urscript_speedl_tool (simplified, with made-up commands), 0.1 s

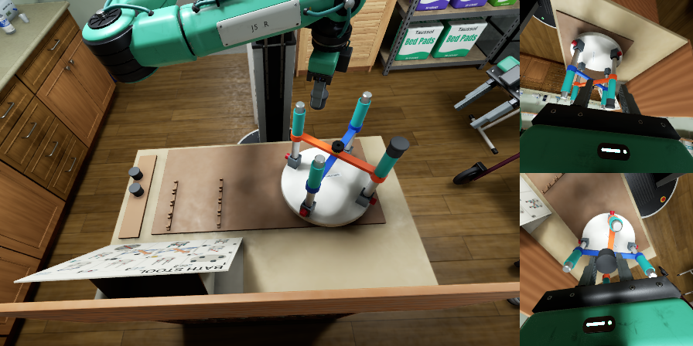R 112 391 459, -1 100 1, 35 0 94, 35. L 470 451 440, -63 76 -14, 21 0 -98, 50. Base. Camera 766, -5 84 54, 100 5 0

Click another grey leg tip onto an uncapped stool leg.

right: speedl(in_tool([-0.190, 0.218, -0.031, 0.01, 0.04, -0.10]), a=5)
right: rq_move(195)
left: speedl(in_tool([0.000, 0.000, 0.000, 0.00, 0.00, 0.00]), a=5)
left: rq_move(140)
set_base([0.000, 0.000, 0.00])
